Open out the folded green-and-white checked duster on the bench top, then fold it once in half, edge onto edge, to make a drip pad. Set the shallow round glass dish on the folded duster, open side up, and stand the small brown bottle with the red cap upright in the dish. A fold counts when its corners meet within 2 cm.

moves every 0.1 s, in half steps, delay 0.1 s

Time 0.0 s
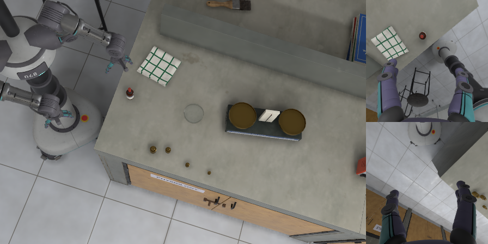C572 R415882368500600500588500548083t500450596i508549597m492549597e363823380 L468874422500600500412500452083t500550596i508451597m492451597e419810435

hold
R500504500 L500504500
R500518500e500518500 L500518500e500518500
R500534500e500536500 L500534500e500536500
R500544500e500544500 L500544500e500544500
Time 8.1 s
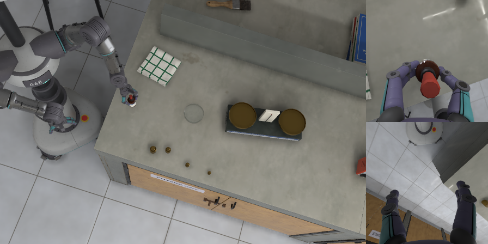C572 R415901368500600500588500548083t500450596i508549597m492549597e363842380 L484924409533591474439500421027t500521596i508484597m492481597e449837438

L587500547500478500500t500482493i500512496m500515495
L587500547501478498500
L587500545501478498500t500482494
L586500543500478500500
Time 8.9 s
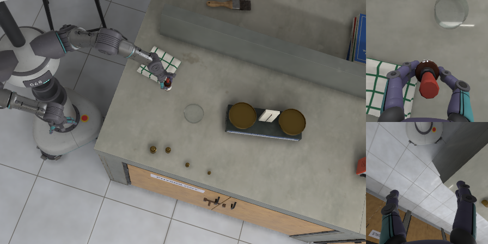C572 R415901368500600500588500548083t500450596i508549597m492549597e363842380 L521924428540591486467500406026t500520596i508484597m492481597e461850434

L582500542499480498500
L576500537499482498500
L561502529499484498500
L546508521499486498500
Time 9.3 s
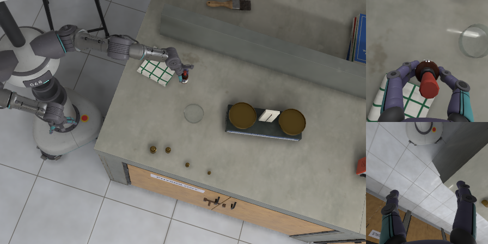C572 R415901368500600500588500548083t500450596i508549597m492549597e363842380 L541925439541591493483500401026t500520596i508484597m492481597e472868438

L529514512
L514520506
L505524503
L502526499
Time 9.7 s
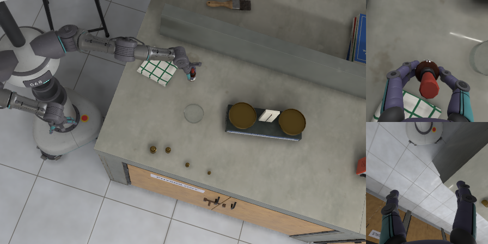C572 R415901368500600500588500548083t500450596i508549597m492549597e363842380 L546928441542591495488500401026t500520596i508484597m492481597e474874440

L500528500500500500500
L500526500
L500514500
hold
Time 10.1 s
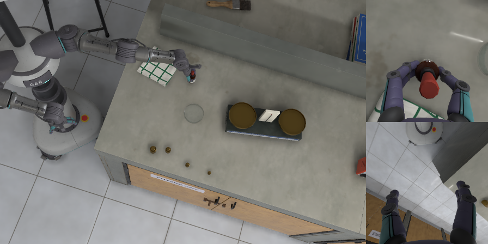C572 R415901368500600500588500548083t500450596i508549597m492549597e363842380 L546935441542591495488500401026t500520596i508484597m492481597e475879441

hold
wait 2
Lt500491498i500506499m500508498
Lt500501500i500501500m500501500
Li500499500m500499500
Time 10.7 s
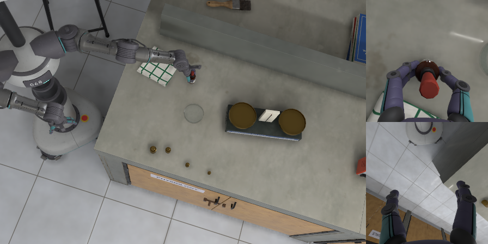C572 R415901368500600500588500548083t500450596i508549597m492549597e363842380 L546935441542591495488500401027t500521596i508483597m492481597e475879441

hold
Lt500500499i500499500m500499500
Li500499500m500499500
Lt500504500i500495500m500495500
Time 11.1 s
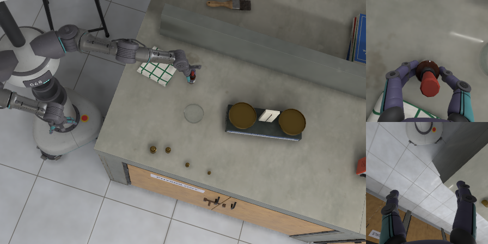C572 R415901368500600500588500548083t500450596i508549597m492549597e363842380 L546935441542591495488500401031t500523596i508482597m492479597e475879441

L498500501t500507500i500491500m500493500
Lm500494500
Lt500503500
hold
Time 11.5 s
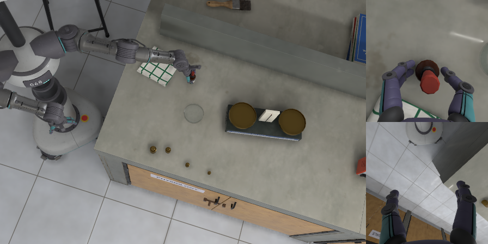C572 R415901368500600500588500548083t500450596i508549597m492549597e363842380 L546935441542591495488500401043t500528596i508475597m492473597e475879441

hold
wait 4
L492490500
L480474502
L468464504
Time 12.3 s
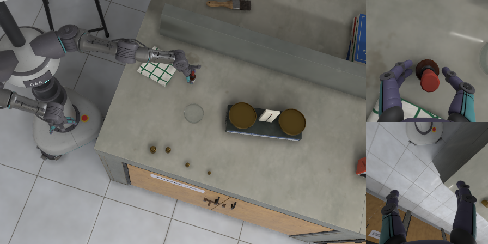C572 R415901368500600500588500548083t500450596i508549597m492549597e363842380 L545933441542591495488500401044t500528596i508473597m492473597e474874440

L462462505
L462466505502506501500
L460472506505518503500
L458474507507528502500
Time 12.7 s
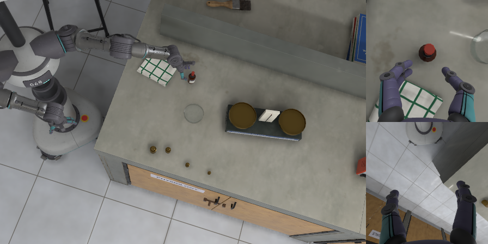C572 R415901368500600500588500548083t500450596i508549597m492549597e363842380 L538926442542591495486501401044t500528596i508473597m492473597e470863438

L454476508507532504500
L454480506508534506500e476458511
L454480506507534504500
L456482507507534504500
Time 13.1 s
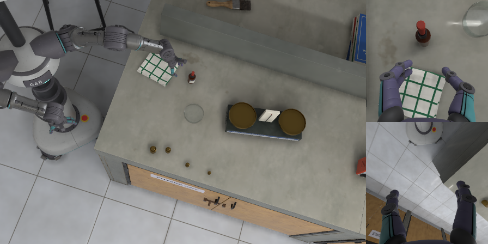C572 R415901368500600500588500548083t500450596i508549597m492549597e363842380 L527921444537592490460506408044t500528596i508473597m492473597e464850442

L458484507509534503500
L462492505509534503500
L466500506507534504500
L471504507507534504500
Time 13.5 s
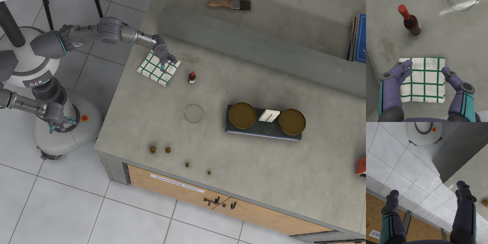C572 R415901368500600500588500548083t500450596i508549597m492549597e363842380 L518918445532594487440510420044t500528596i508473597m492473597e460845445

L475508506510534505500
L475510506510534505500
L475510506507534504500
L473510506507534504500
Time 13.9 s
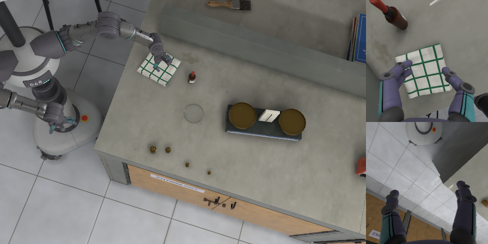C572 R415901368500600500588500548083t500450596i508549597m492549597e363842380 L512920446525596486421512440044t500528596i508473597m492473597e459843449

L475508506507534504500
L475508506507534504500
L473510506507534504500
L475510506509534503500
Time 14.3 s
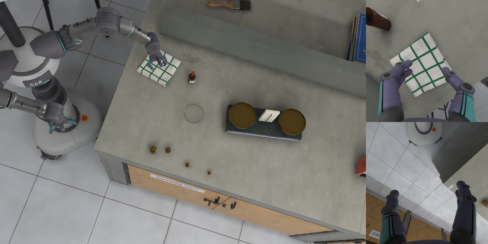C572 R415901368500600500588500548083t500450596i508549597m492549597e363842380 L506922447518597486408512464044t500528596i508473597m492473597e458842452

L475510506509534503500
L475508506507534504500
L473508506507534504500
L473510506509534503500
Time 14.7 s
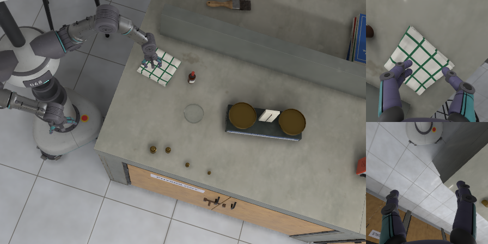C572 R415901368500600500588500548083t500450596i508549597m492549597e363842380 L501924448512599488401511490044t500528596i508473597m492473597e458841454

L474510504509534503500
L474508504508534506500
L475508506508534506500
L475510506507534504500
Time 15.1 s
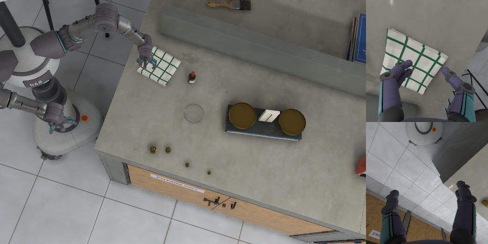C572 R415901368500600500588500548083t500450596i508549597m492549597e363842380 L494927450505600493402507521044t500528596i508473597m492473597e457840454

L472510504507534504500
L475508506507530504500
L478508505507528502500
L484506503505520503500
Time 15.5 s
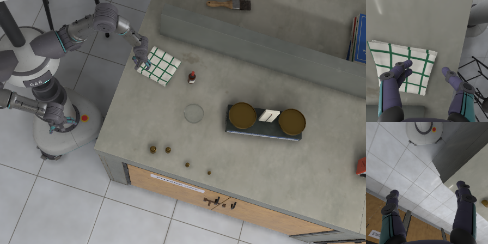C572 R415901368500600500588500548083t500450596i508549597m492549597e363842380 L489929451502600497409503542044t500528596i508473597m492473597e457840454

L492502502502508501500
hold
hold
L506522506501502502500t500498500i500502500m500502500
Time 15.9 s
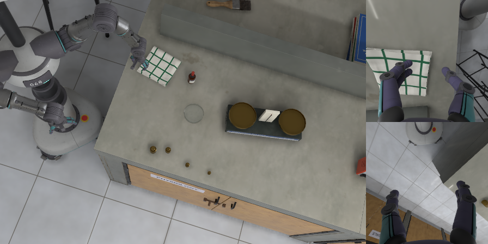C572 R415901368500600500588500548083t500450596i508549597m492549597e363842380 L486930451501600500413501550044t500528596i508473597m492473597e456840454

L510544514504506505500t500495500i500505500m500505500
L510546514504506505500t500495500
L507538510503504503500t500497500i500502500m500502500
L504530505t500495499i500504499m500504499
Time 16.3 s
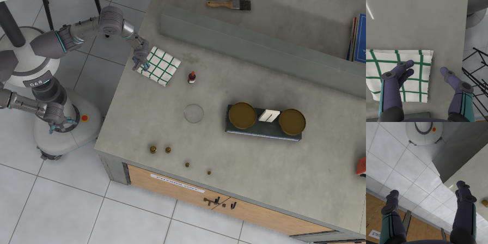C572 R415901368500600500588500548083t500450596i508549597m492549597e363842380 L488938454498600502415497553036t500524596i508477597m492476597e463847454

L501524502t500499500i500502500m500502500
L501514502t500498500i500502500m500502500
hold
hold
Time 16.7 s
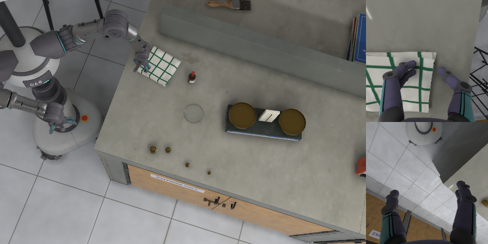C572 R415901368500600500588500548083t500450596i508549597m492549597e363842380 L489942454497600502415497553032t500522596i508479597m492479597e465849454

hold
L500502500i500499500
L498506501t500501500
hold
L498504501i500499501
hold
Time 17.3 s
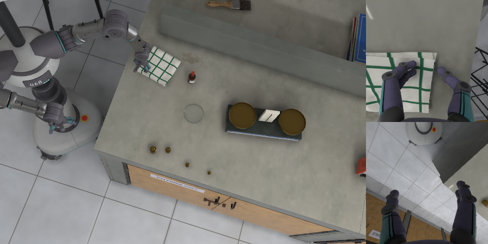C572 R415901368500600500588500548083t500450596i508549597m492549597e363842380 L489943454498600502415497553032t500522596i508479596m492479596e466850454

hold
L500502500501500504500t500497500i500502501m500503500
Lt500496500i500504501m500505500
L498502501501500504500t500495500i500504501
L498502501503500503500t500496500i500504501m500505500
Lt500496500i500504500m500504500
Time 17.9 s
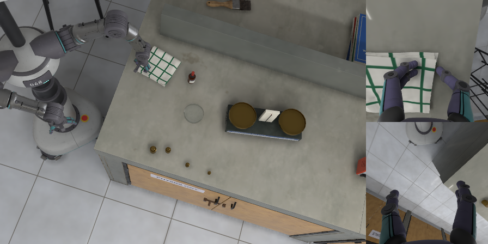C572 R415901368500600500588500548083t500450596i508549597m492549597e363842380 L489942454496600502416495553025t500518596i508482596m492482596e466850453

Lt500496500m500504500
Lt500496500i500504500m500504500
Lt500496500i500503501m500504500
Lt500496500i500503501m500504500
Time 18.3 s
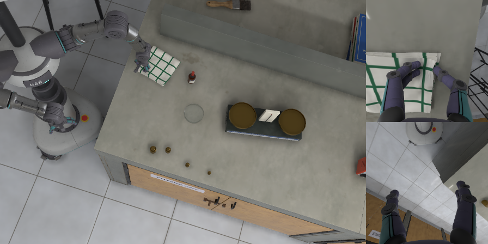C572 R415901368500600500588500548083t500450596i508549597m492549597e363842380 L489943454496600503416495553017t500514596i508486596m492486596e466850453

Lt500496500i500503501m500504500
Lt500496500i500503501m500504500
Lt500495500i500503501m500504500
Lt500495500i500503501m500504500
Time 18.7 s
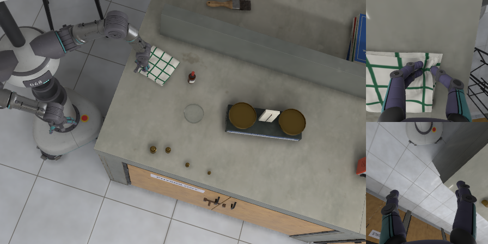C572 R415901368500600500588500548083t500450596i508549597m492549597e363842380 L489942454496600503416495553009t500510596i508490596m492490596e466850453

Lt500495500i500504501m500504500
Lt500494499i500504500m500505500
Lt500494499i500504500m500505500
L502490499t500493499i500505500m500505500
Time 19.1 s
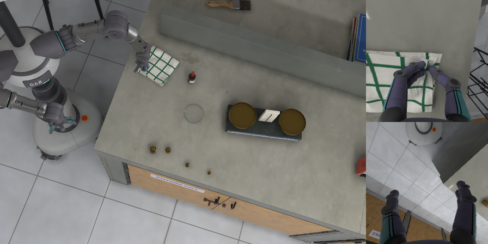C572 R415901368500600500588500548083t500450596i508549597m492549597e363842380 L489942454496600503416494553003t500508597i508493596m492493597e466850453

L505476496t500498499m500506499
L507466496i500505500m500507499
L507464496i500506499m500507499
L507466496i500506499m500507499
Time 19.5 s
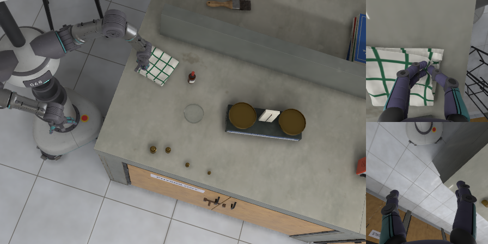C572 R415901368500600500588500548083t500450596i508549597m492549597e363842380 L490938453495600503416494553000t500507597i508496597m492496597e464847453

L507468496t500495498i500503498m500503498
L503478497t500491496i500505497m500506496
Lt500490496
Lm500506497
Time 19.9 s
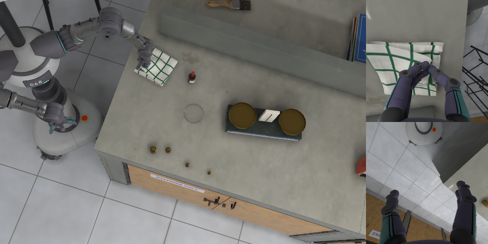C572 R415901368500600500588500548083t500450596i508549597m492549597e363842380 L491931453495600503416494553000t500507597i508498597m492498597e460844453

hold
L500500500
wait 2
R503500503507506496500t500504500i500496500m500496500 L498486501497500503500
R506500506516516491500t500508500i500493500m500493500 L498466499491500505500
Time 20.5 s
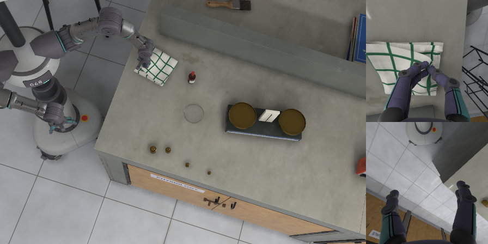C572 R415901368500600501588499548083t500450596i508549597m492549597e363842380 L491931453495600503416494553000t500507597i508497597m492498597e460844453

R506500506524522489500t500510500i500490500m500490500 L498450499489498505500e476476511
R506500506526522488500t500511500i500489500m500489500 L498440499488498508500e471474501
R508502506526522488500t500509500i500489500m500489500 L497432497486500508500e470476499
R509502508524522489500t500507500i500489500m500489500 L497428497484500509500e470478497
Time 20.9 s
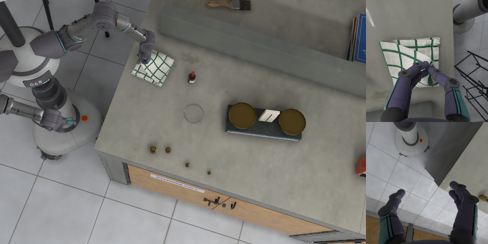C572 R417902370510598518594485532064t500462596i508537597m492537597e361844376 L491920452490599494415494553000t500507597i508497597m492498597e456839455

R507502510523522487500t500505500i500496500m500496500 L495426497484500509500e473480494
R507502508523522487500t500505500i500496500m500496500 L495426497484500509500e475484493
R508502506526522488500t500505500i500500499m500500499 L497426497482498510500e480488489
R509502508526522488500t500506500i500490499m500490499 L497424497482498510500e486492488
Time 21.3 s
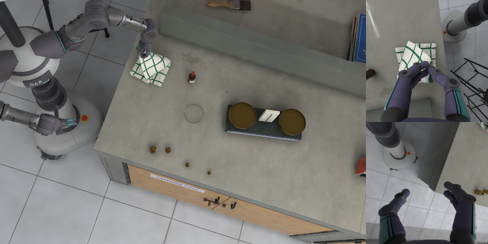C572 R419902372523592532595472511050t500468597i508530597m492530597e357847371 L490903451483597481416496553000t500507597i508497597m492498597e449835454

R507502508524524489500t500497500i500499500m500499500 L497424497484500509500e490494486
R507502508524524489500t500499499i500499500m500499500 L494426495484500509500e494498487
R507502508525522486500t500500499 L496428489482498510500e498502486
R507502508525522486500t500503500 L498432480482498510500e503504482
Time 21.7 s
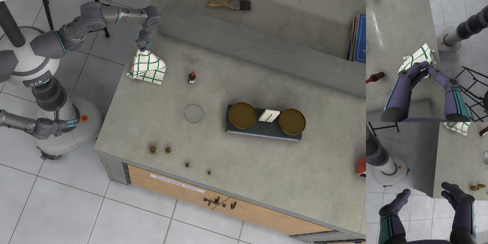C572 R421902374538582543592463488047t500469596i508527597m492527597e354849367 L489886450477592469415497553000t500507597i508497597m492498597e447833451

R509502508524522489500t500502500 L497436470482500510500e503504489
R509504508524522489500 L496442459482500510500e501502498
R507502510525522486500 L498446453484498509500e501500498
R507502510525522486500 L498450446484498509500e502500501
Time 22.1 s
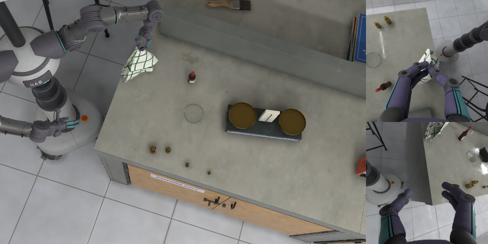C572 R423903376554568550584459465044t500472596i508527597m492527597e349853363 L489872442471585456415498553000t500507597i508497597m492498597e447834448

R507504508524522489500 L499454442484498509500e503502503
R507502508524522489500 L499454442484498509500
R509502510525522486500 L499454442484498509500
R509502510525522486500 L499454442483498507500
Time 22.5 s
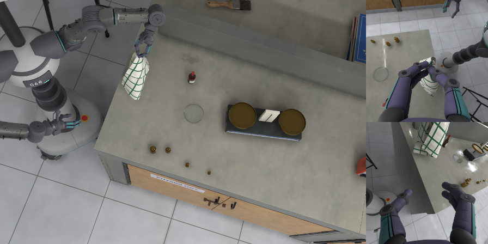C572 R426903378570550551571461441044t500472596i508527597m492527597e344861358 L488860427465576445415499552000t500507597i508497597m492498597e448835448

R507502508524522489500 L499454442483500507500
R507504510524522489500 L499454442484500509500
R507504510526522488500 L500454444484498509500
R507502510526522488500 L498456444483498507500
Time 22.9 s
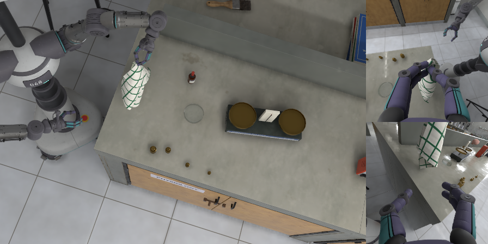C572 R427904380581536546558467425044t500472596i508527597m492527597e341868355 L488851415462568437414500552000t500506596i508497597m492498597e451836447

R509502510523522487500 L493462450485498507500
R509504510523524487500 L487468456489500505500
R507504510526522488500 L480476460493500504500
R507502510526522488500 L474482464
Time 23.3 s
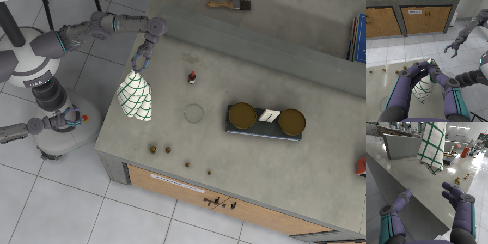C572 R430904382592518535538480410044t500472596i508527597m492527597e338887352 L485843403459559430414501551000t500506596i508497597m492498597e453838444

R507502510523522487500 L469486468
R508502512523522487500 L468490472
R509502510524522489500 L470492476501502502500
R509502508520520490500 L470492478
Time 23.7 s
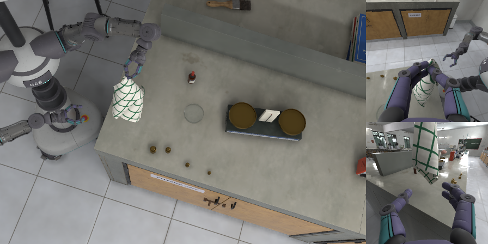C572 R431905384597505523523493403044t500472596i508527597m492527597e338901354 L479840397459559430414500551000t500506596i508497597m492498597e448836442

R504502507513512494500 L481496485
L493498496
L498498501
hold
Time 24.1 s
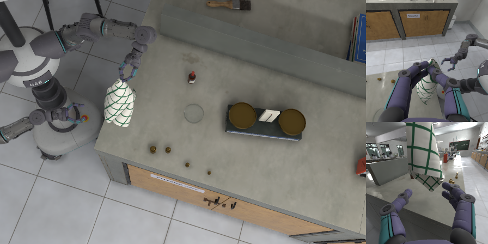C572 R432905385599500515515500401044t500472596i508527597m492527597e339911358 L476840395458559431414500552000t500506596i508497597m492498597e445835440

hold
hold
hold
hold
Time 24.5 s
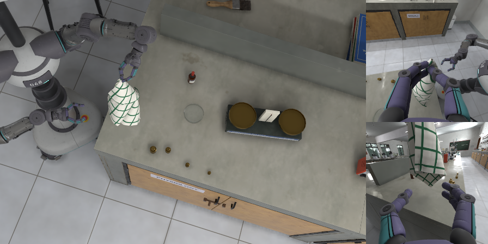C572 R432905385599501515515500401044t500472596i508527597m492527597e339911357 L476840395458559431414500552000t500506596i508497597m492498597e445835440

L500500500
hold
hold
hold
